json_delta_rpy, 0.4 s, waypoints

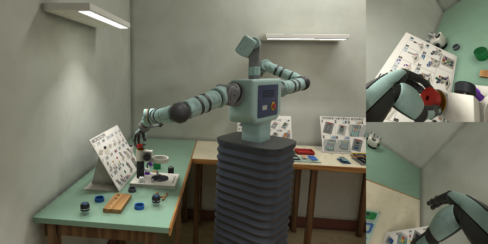R 303 -476 482, 1 0 -100, 100 7 1, 81, tips 13 -10 103, 18 89 104, 3 90 105. L 424 449 203, -2 0 -100, -100 3 2, 29, tips 15 -19 104, 22 -60 105, 3 -60 105. Base. Camera -844 1513 631, 66 -73 -17, -74 -67 2

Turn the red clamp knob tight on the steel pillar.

{"right": {"position": {"x": 0.3, "y": -0.5, "z": -0.2}, "thumb": {"thumb_x": -0.1, "thumb_y": 0.2, "thumb_z": 0.0}, "index": {"index_x": 0.1, "index_y": -0.2, "index_z": 0.1}, "middle": {"middle_x": 0.0, "middle_y": -0.1, "middle_z": 0.1}}, "left": {"position": {"x": 1.1, "y": 0.4, "z": 1.0}, "rotation": {"roll": -0.4, "pitch": -0.9, "yaw": -49.6}, "grip": 0.18, "thumb": {"thumb_x": 1.0, "thumb_y": -36.9, "thumb_z": -16.0}, "index": {"index_x": -3.8, "index_y": 20.5, "index_z": -6.9}, "middle": {"middle_x": 1.2, "middle_y": 19.4, "middle_z": -8.0}}, "base": {"forward": -0.1, "left": -0.2, "turn_left": 0.0}}
